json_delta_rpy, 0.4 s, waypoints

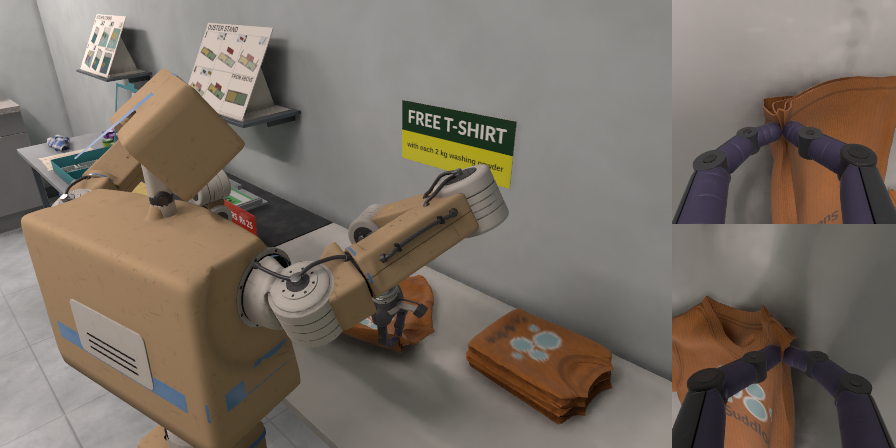R 361 -235 866, 33 0 -94, -94 0 -33, 0, tips 0 -9 144, 0 6 143. L 362 196 867, 33 0 -94, 94 0 33, 0, tips 0 7 144, 0 -9 144. Base. Camera -428 -670 1579, 72 53 -44, 57 -82 -5

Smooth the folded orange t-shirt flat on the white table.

{"right": {"position": {"x": -28.0, "y": 0.1, "z": -21.7}, "rotation": {"roll": 0.0, "pitch": 1.8, "yaw": 0.0}, "thumb": {"thumb_x": 0.0, "thumb_y": 22.7, "thumb_z": -13.2}, "index": {"index_x": 0.0, "index_y": -30.0, "index_z": -19.7}}, "left": {"position": {"x": -27.8, "y": 0.3, "z": -22.3}, "rotation": {"roll": 0.0, "pitch": 1.7, "yaw": 0.1}, "thumb": {"thumb_x": 0.0, "thumb_y": -22.9, "thumb_z": -13.9}, "index": {"index_x": 0.0, "index_y": 31.8, "index_z": -20.8}}, "base": {"forward": 0.1, "left": 0.0, "turn_left": 0.0}}
